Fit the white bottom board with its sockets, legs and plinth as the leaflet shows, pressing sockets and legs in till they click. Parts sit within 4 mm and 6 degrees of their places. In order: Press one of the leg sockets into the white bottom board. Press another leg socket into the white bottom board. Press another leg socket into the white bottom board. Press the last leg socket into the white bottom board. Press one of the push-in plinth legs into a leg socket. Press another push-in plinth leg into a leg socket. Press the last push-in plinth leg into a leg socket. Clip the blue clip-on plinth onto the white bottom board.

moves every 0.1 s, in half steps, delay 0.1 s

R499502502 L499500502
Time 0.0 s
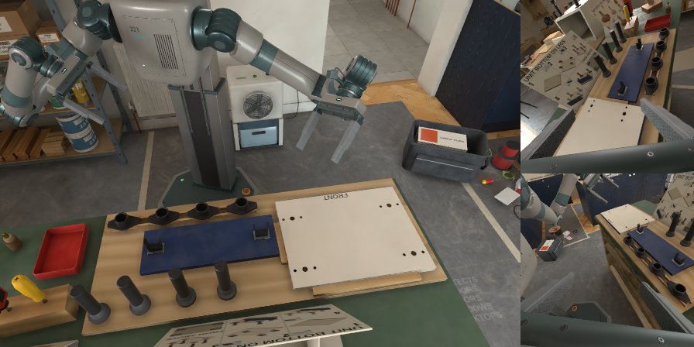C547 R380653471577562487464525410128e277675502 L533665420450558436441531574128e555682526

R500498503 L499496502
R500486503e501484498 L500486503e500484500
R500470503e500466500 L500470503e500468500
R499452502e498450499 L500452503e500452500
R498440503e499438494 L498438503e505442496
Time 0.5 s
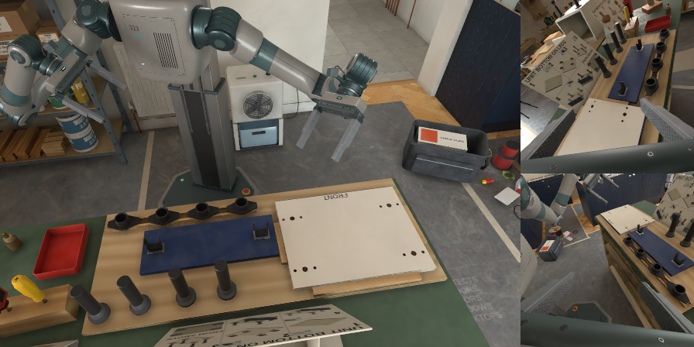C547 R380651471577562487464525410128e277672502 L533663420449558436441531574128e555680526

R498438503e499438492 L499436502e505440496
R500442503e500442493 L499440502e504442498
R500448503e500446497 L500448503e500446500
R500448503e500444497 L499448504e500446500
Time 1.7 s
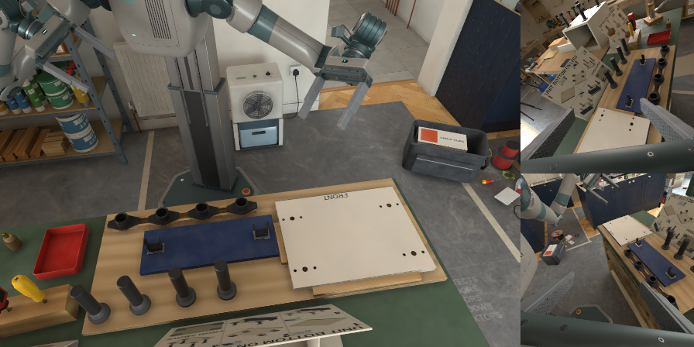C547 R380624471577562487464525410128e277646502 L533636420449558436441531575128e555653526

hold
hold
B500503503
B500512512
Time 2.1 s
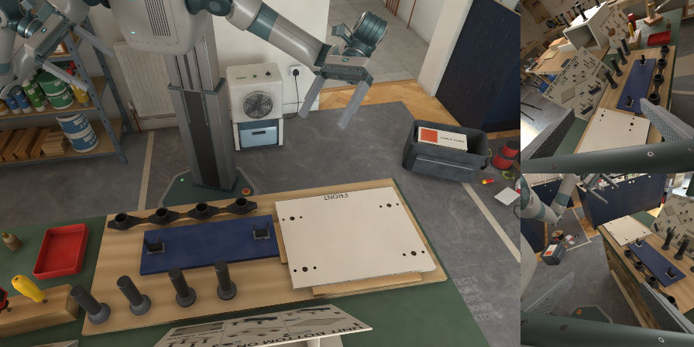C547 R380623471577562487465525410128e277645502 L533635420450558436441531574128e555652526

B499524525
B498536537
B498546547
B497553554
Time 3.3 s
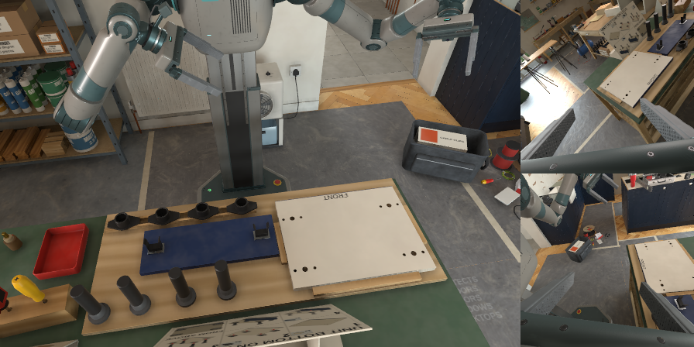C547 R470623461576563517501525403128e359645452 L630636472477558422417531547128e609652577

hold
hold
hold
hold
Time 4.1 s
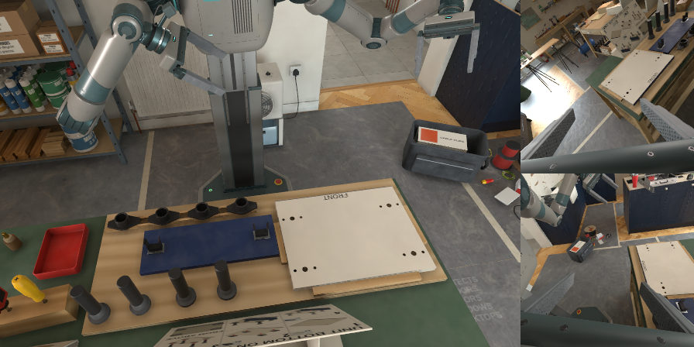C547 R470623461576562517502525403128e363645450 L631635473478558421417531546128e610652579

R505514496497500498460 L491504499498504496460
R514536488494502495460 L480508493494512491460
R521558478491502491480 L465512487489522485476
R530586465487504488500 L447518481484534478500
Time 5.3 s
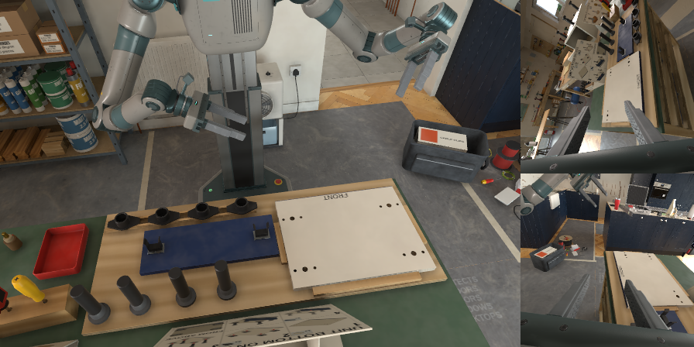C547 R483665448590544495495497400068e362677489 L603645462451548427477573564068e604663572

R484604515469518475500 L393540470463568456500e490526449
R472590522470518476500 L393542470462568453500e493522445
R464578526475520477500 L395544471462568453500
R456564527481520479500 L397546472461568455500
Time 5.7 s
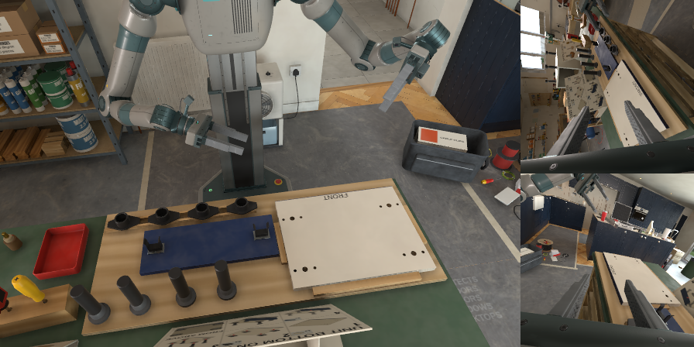C547 R480683451594526478483480404068e355682522 L583653456436549441526586543068e602668561

R450552528485522479500 L400548475463568456500
R442540525491522481500 L403548474463568456500
R436532520497524483500 L404548475461568455500e503506431
R432524512503524482500 L406548476460568456500e498506427
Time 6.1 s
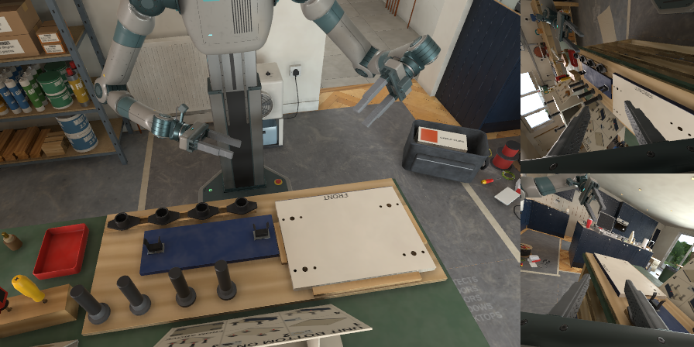C547 R471690455593514465468477408068e347677537 L566661451429556457559580506068e602669551

R428518507508524481500 L408548478460568456500e498504424
R424510499512526479500 L409548479462568457500e496502423
R419504493515526479500 L411550480462570457500e494500419
R416502486518528478500 L412548478462570457500e491500417
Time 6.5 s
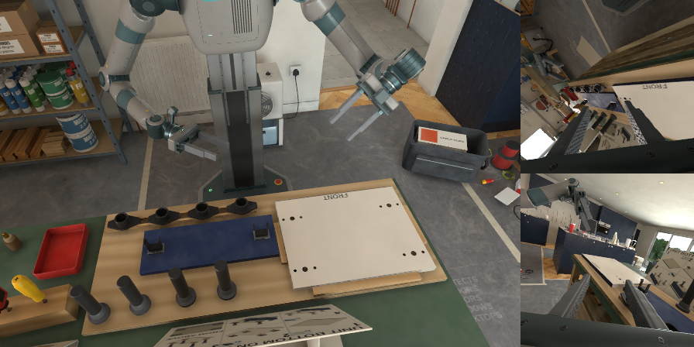C547 R459692456588506452453487412068e350675555 L551669447430565472571560463068e601670538

R415502481521528478500 L415548478462570457500e486500416
R417502472525528479500 L418548477462568457500e482500416
R420502467527528480500 L419548479462568457500e484496417
R423504459527528483500 L420546477462570457500e498480417
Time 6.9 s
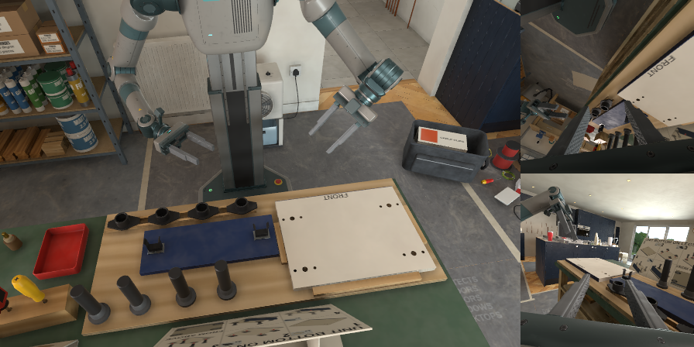C547 R446692452581503441441503419068e353674564 L538677444437576482561534429068e599670527

R428506456528528485500 L420546477462570457500e495476415
R435508453530528489500 L423546477462570457500
R444512452529526494500 L423544477463570459500
R450516449528526498500 L423542477463570459500
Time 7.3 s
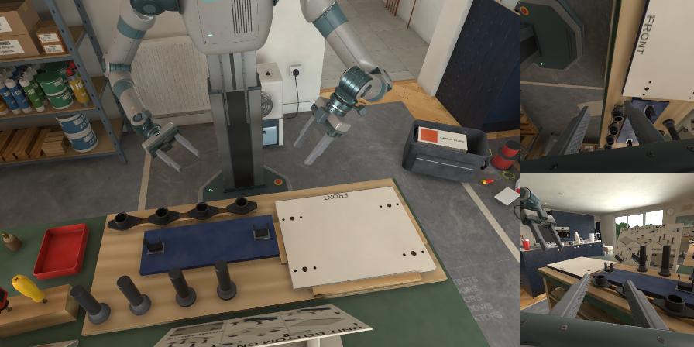C547 R434693445571508430430521432068e349670565 L525685440451587488530503405068e597668513

R455520450528524503500 L423540477463570459500
R459522451527524507500 L423538477463570459500
R461524452526522512500 L424536475464570457500
R461528455528522515500 L426534476464570457500
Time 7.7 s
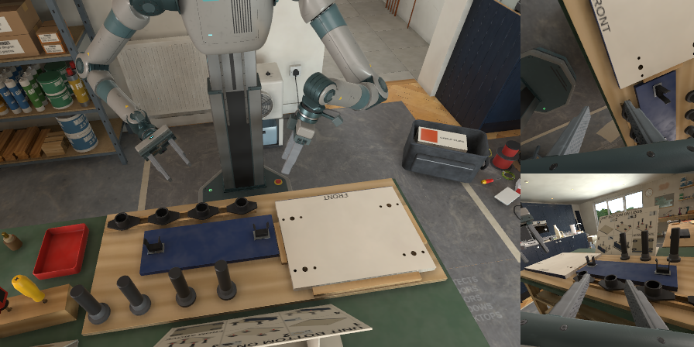C547 R427696436560521423421530446068e333661550 L511691435468594485487480403068e590667498

R460528456529520518500 L426532476466570455500e438492426
R460528459530520524500 L425530478466570455500e436492429
R462526460532518528500 L426528479466568455500
R467522464535516530500 L428524480467566457500
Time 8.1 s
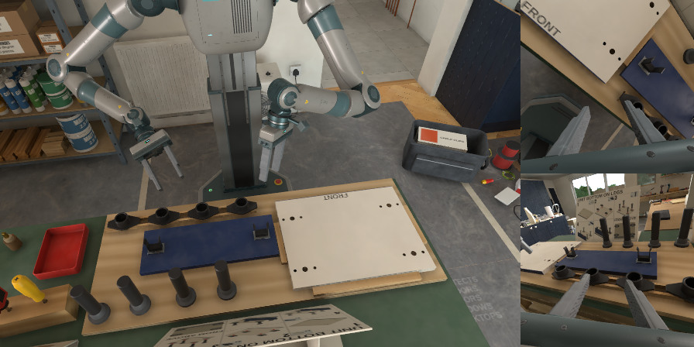C547 R421701428547539421412529462068e321650527 L499697431485596475443472423068e579665485

R467518467535514533500 L430520481469562458500
R471514472535512533500 L433518484470560459500
R474508474537510534500 L433516486472558460500
R476502478537510534500 L437514489474554461500
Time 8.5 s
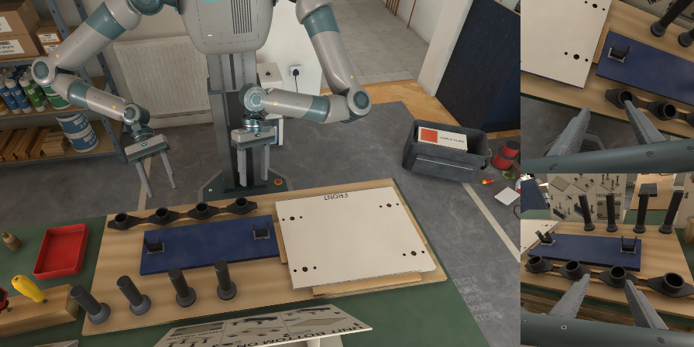C547 R415704421529564429404517476068e320643505 L485701427499591459411481458068e566661472

R477498481535508533500 L441510489474552464500
R481496486533506529500 L450508491476544468500
R484494488527504524500 L457506494480538473500
R490494493520502517500 L470506498488526482500
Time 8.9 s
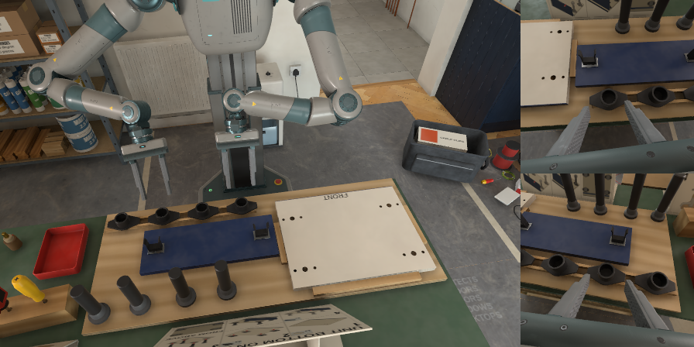C547 R411703417514580442402504482068e325643492 L476702425504584446401496486068e557658465

R495496496512502511500 L481504499493516490500
hold
hold
hold
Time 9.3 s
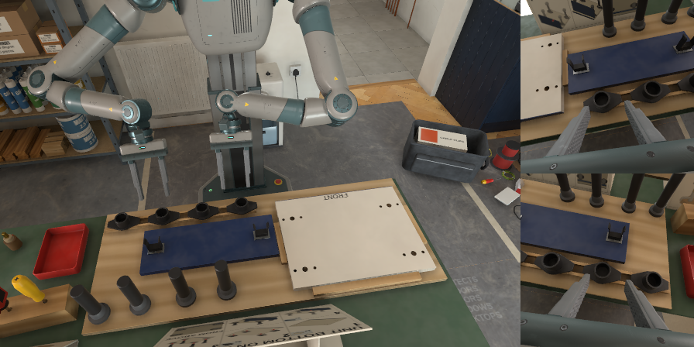C547 R410702417510584446402500482068e327643488 L473703425504582444400500493068e555657463

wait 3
R503502502 L502500504
hold
hold
L503502502
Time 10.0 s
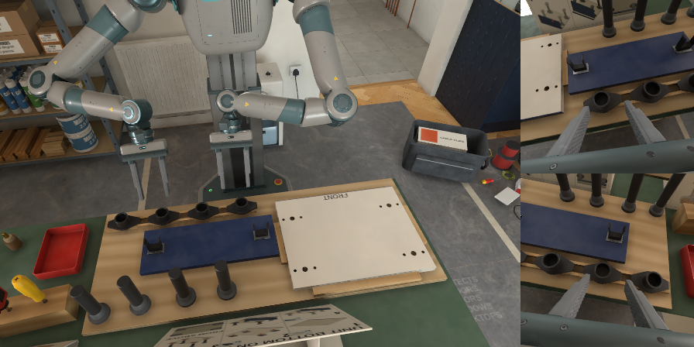C547 R410703417509584446402500483068e327643488 L473703425504582444400500493068e555657463

hold
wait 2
R502502501 L502502501
R504506498 L504506498
R513514489 L509516487500498500500
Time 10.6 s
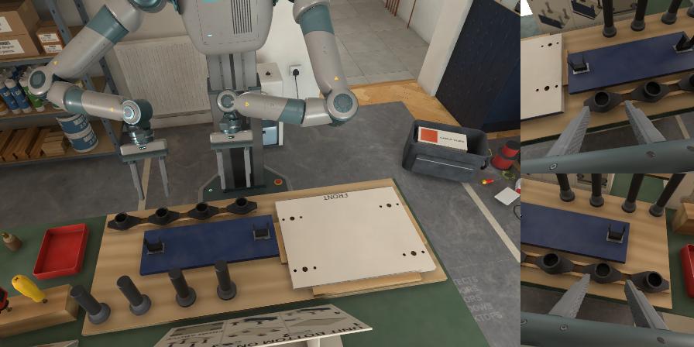C547 R410703417509584447402500483068e327643488 L474703425504582444400500493068e555657463

R518526478 L516528477
R522540469500498500500 L519542467
R523550462 L521552461500498500500
R519550464 L517554463
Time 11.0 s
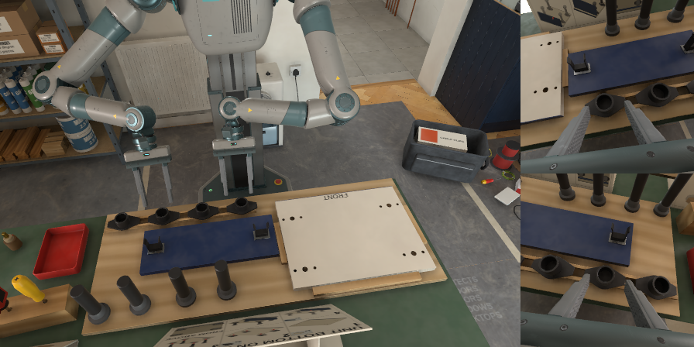C547 R413708413510584447402500482068e330646486 L476708421505583444400500492068e557657464

R514544471500500500500 L511548468
R506530482 L505534479
R504518491 L504520488
hold
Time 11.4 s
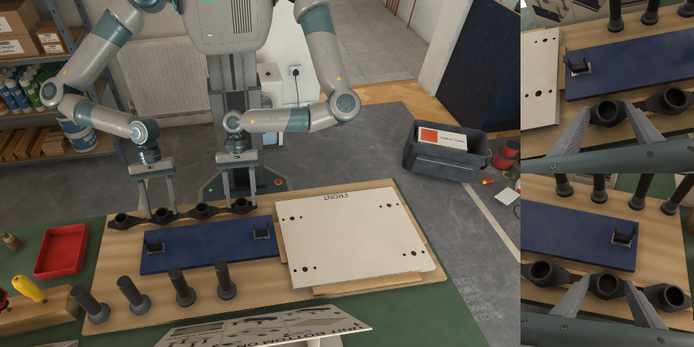C547 R415714407510584447402500482068e334651484 L477715415505583444400500492068e558658465

hold
hold
R502502501500500500460 L502504501500500500460
R502502501500500500460 L502504501500500500460
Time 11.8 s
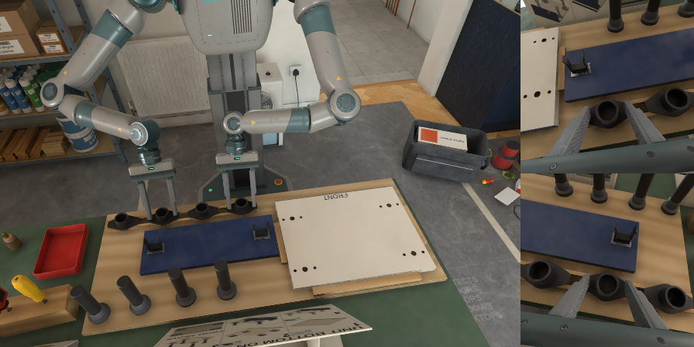C547 R415715407510584447402500482068e335651484 L478715415505583444400500492062e558658465

R500502503500500500460 L502504501500500500460
R500500503500500500460 L502504501500500500490
L502504501500500500490
L502504501500500500490
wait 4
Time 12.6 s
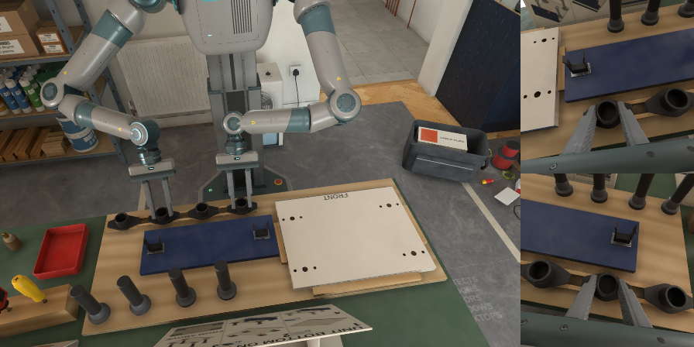C547 R415715407510584447402500482041e335651484 L478715415505583444400500492041e558658465

hold
R502498501 L502502501
R502494501 L502496501
R502480501 L502482501
R506466499 L506466502
R516450492 L521456498
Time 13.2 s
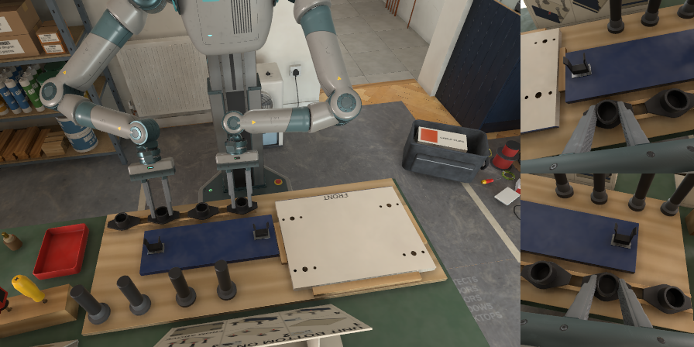C547 R415713407510584447402500482041e334651484 L478714414505583444400500492041e558658465

R534440483e523502465 L543454492
R558438471 L576460481
R578440457 L604470476
R593444449 L622478472
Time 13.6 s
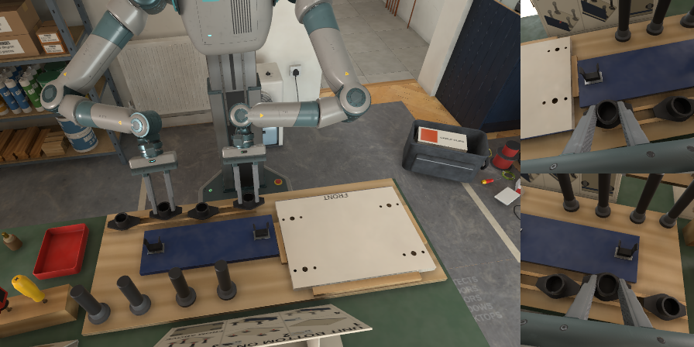C547 R421703404510584447402500482041e337650478 L486706412505583444400500492041e564653464

R600446447 L628480469
R602450448 L629482468
R605456450 L630484470
R610470454 L631482469
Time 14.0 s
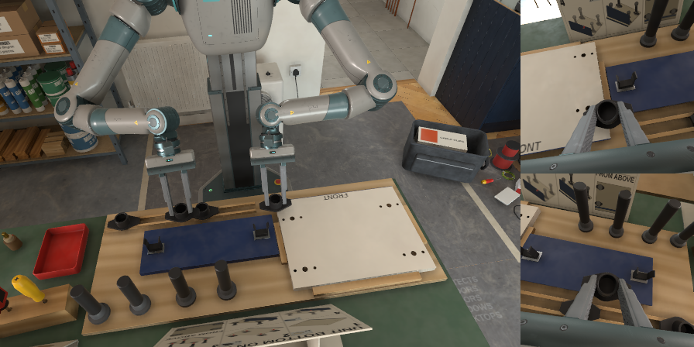C547 R438694394510584447402500482041e352653464 L507703407505583444400500492041e583646469

R615482457 L631482469
R618492459e620514446 L631484469
R620494463 L631488469
R622498465 L629492468
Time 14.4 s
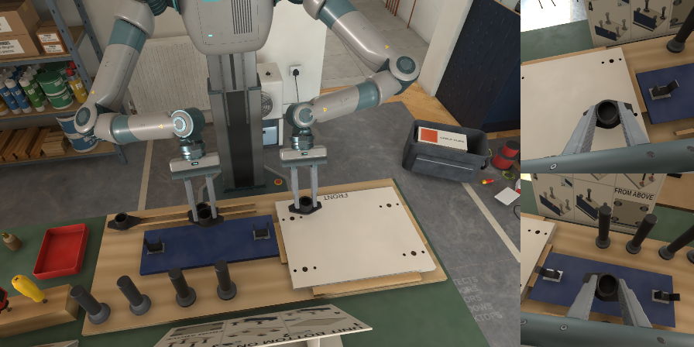C547 R460691386510585447402500482039e377655451 L532700400505583444400500492041e603635479

R622498465 L631500469
R620500463 L631506469498502499500
R620500463 L631510469
R619504468498500499500 L629512468
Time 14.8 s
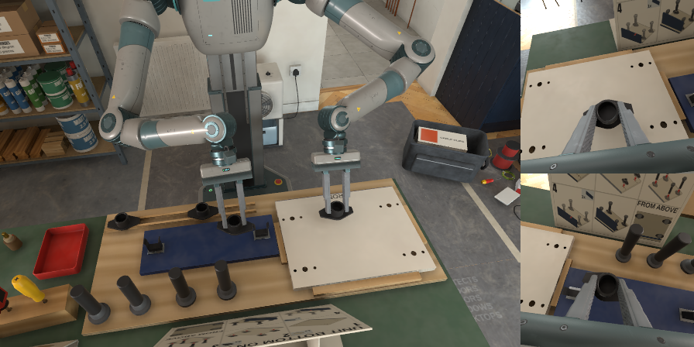C547 R478691380509585447402500482039e392655445 L552700395504583444400500492041e611630486

R617510471 L629512468
R614524479 L628514469
R612540485e613500505 L628514469
R609552492498500499500 L627514471
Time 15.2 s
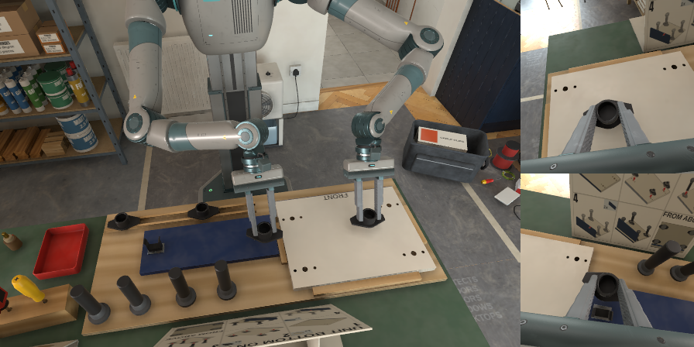C547 R498694375509585447402500482039e412652441 L574703390504583444400500493041e618625493

R604556496 L624512471
R590554498 L610510474
R574546499 L590508478
R549532501 L561504485
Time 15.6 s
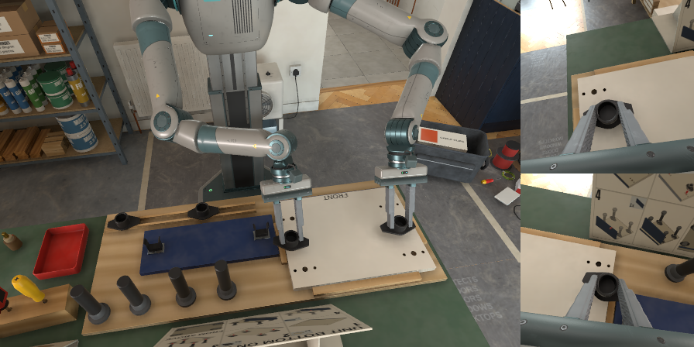C547 R517703373509584447402500483039e434652444 L596705384504583444400500493041e621621497

R526518502 L535502493
R510508503 L514500498
hold
R499502502
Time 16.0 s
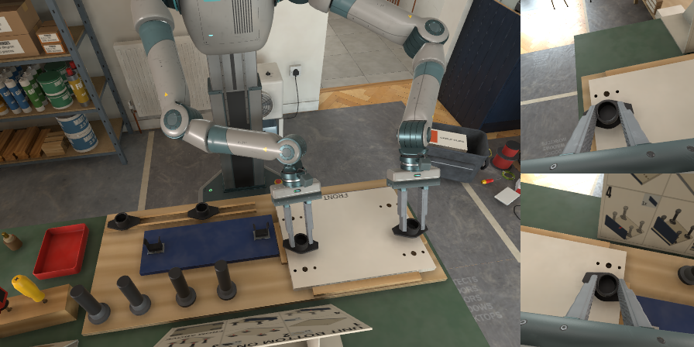C547 R521706373510584447402500482039e437652445 L601705383504582443400500493041e621621497

hold
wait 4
R493500503 L495500504
hold
hold
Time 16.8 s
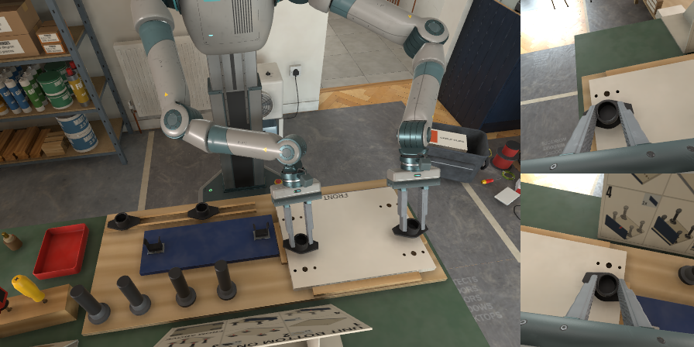C547 R521706373510584447402500482039e437652445 L600706383504582443400500493041e621621497

hold
hold
R498502499 L498500496
R500502490500496500500 L498500489
R504504471500488500500 L499504470
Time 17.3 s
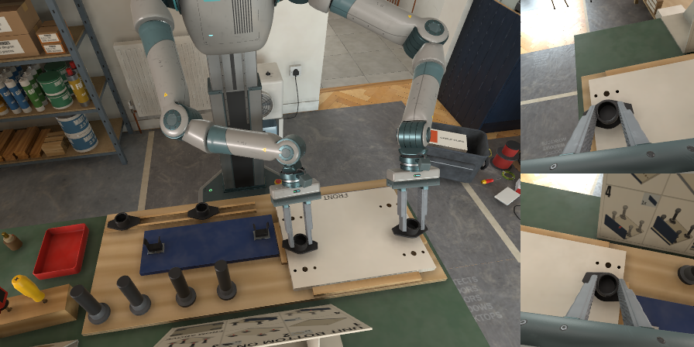C547 R520706373510584447402500482039e437652445 L600706382504582443400500493041e621621497

R508508451500478500500 L501510451
R511512437501472498500 L501516437500498500500
R511518434501470498500 L504518434
R507518449500476497500 L502520450
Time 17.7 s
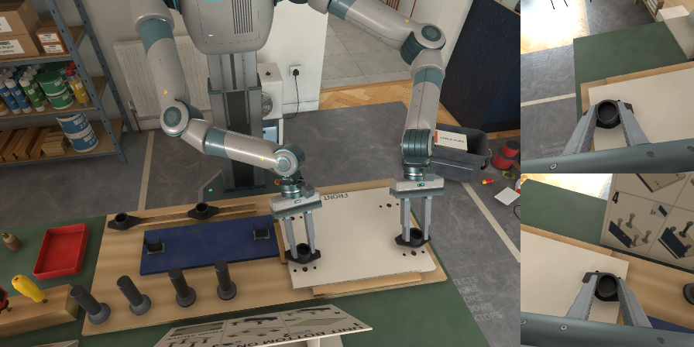C547 R522708365516585449404500471039e438649443 L601708374504583444400500492041e617622491

R505518469 L501518471
R501516488498492499500 L498516489
R501512498 L498514499
R499510502 L497510500
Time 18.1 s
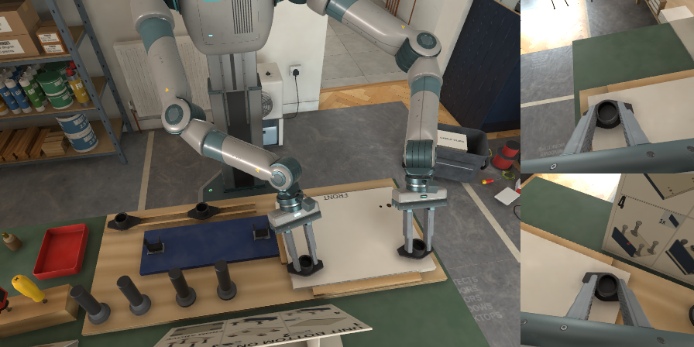C547 R523711359521584451407501462039e440646442 L601711369505583444400500492041e613625485

R497510500 L497508500
hold
hold
hold
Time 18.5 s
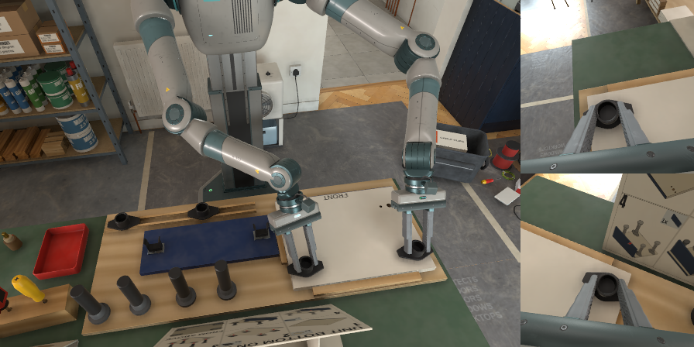C547 R523712359521584450408500462039e441646442 L601712368505582444400500492041e612625485

hold
R498508503 L498506503
R498512503 L498510503
R498522503 L499520502
R496530502 L499528502
R496536502 L499534502
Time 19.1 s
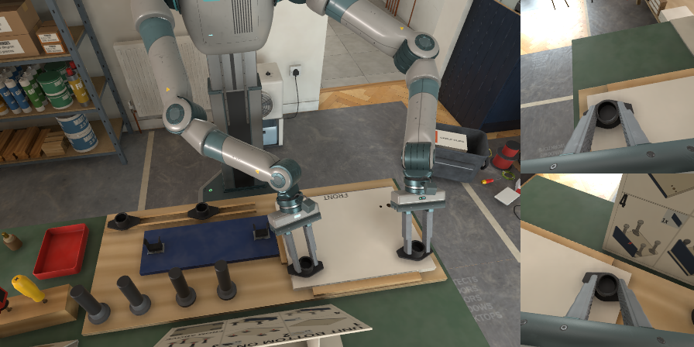C547 R523712359521584450408500462039e441646443 L601712369505582443400500492041e612626485

R496540502 L497538500
L497536500504500501500
R498528503 L499528502
R498520503 L498516503
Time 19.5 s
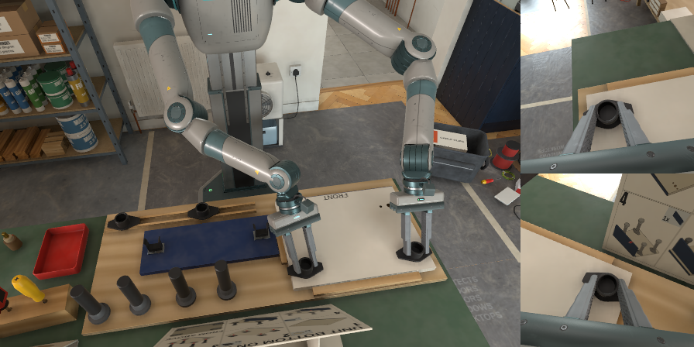C547 R523713359521583449408500461040e442646443 L601714369505582443400500492041e611627484

R498510503 L498506503
R498504503 L498500503
R498498503 L498494503
hold
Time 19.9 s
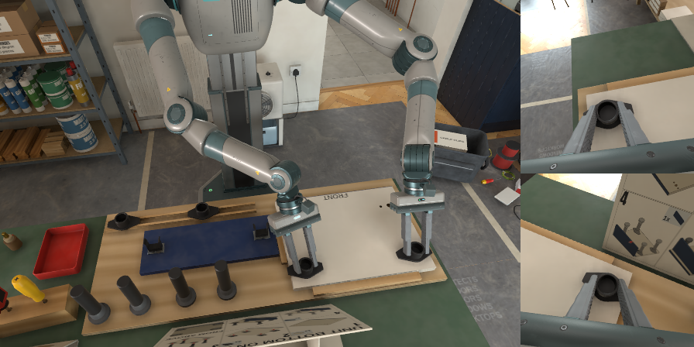C547 R523713359521584450408500462039e441647443 L601714368505582443400500492041e611627484

hold
hold
R496498502502502501528 L496494502500500500527
hold
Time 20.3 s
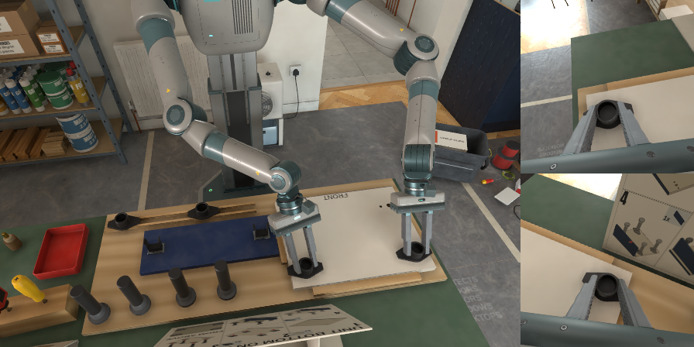C547 R523713359521584450408500462039e441647443 L601714368505582444400500492041e612627484

L498494503
R498500503
hold
R498498503 L498498503
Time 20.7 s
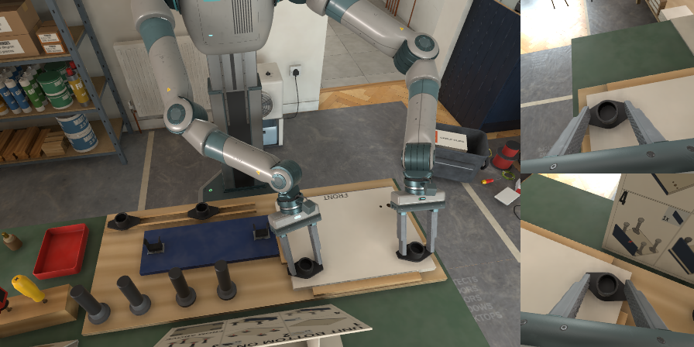C547 R523713359520584450407500462067e442646443 L601713369505582444400500492068e612626485

R495492506 L496492505
R491472513 L494472515
R484454523 L488456526
R462442532 L467448538
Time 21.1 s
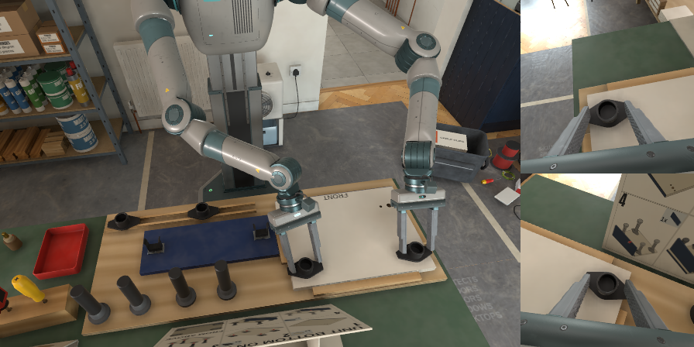C547 R522709361520584450407500462067e438646442 L601710370505583444400500492068e614624487

R442440539500502500500 L443450545
R414448541500504500500 L408466549
R395458543 L385484550
R382468543500506500500e378526505 L371496552
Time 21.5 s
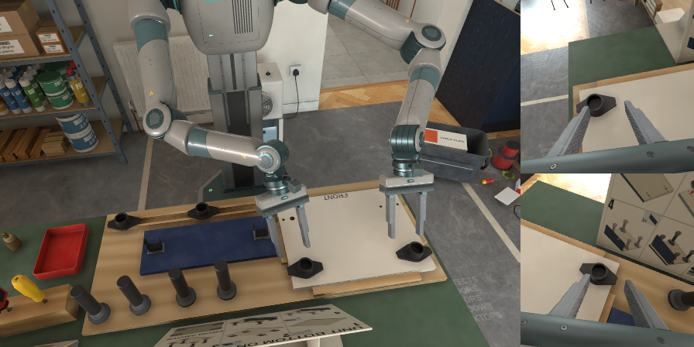C547 R513701366520584450407500464067e427648440 L591703377505582443400500492068e617622490

R378474543e379524511 L365500553
R375484543500506500500e381522518 L364502555
R375492543500506500500e382518523 L363502554
R372502544e383516529 L364500552
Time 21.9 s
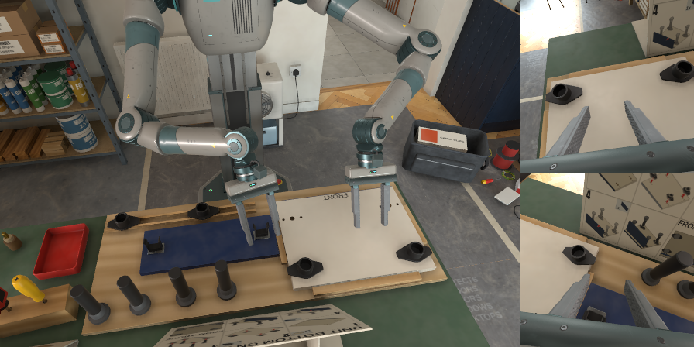C547 R490696374518584448406500467067e401653443 L566703387505582443400500492068e614627489

R372508544502506501500e384514534 L364502552
R372512544502506501500 L365502553
R374512545500506500500 L364502552498502499500
R374512545500506500500 L364502552
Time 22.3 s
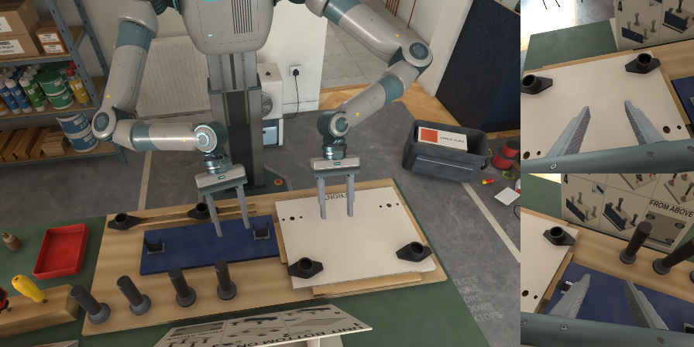C547 R469697381517584448405500470067e381656449 L543703396505582443400500492068e607633483

R375510543500506500500 L365502550
R375510543 L363500546499500502500
R375512543502506501500e389488561 L364500542
R375512543500506500500e392484565 L361502538
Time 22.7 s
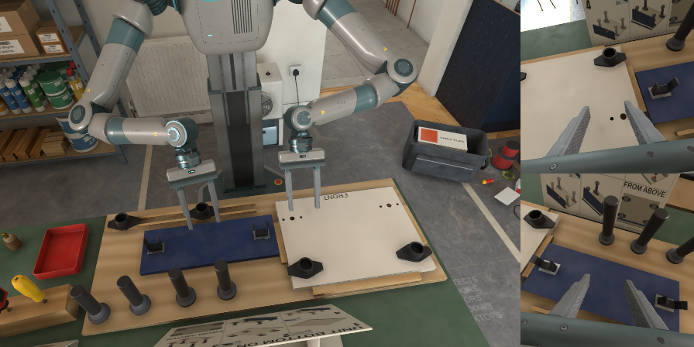C547 R448699388515584447404500473067e361654459 L520703404504582443400500492068e595641475

R377510544500506500500e394478569 L359502534
R377510544500506500500 L359502531
R377510544 L358500529498500499500
R377512544500506500500 L360500530
